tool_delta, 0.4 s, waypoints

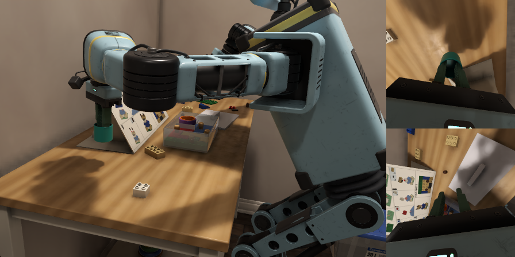R 92 218 1287, -44 90 9, 86 38 34, 29. L -226 288 823, -1 100 0, -68 -1 74, 21. Base. Camera 395, 2 32 95, 100 -7 0

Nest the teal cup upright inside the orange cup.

R500500500 L384483476501499506503
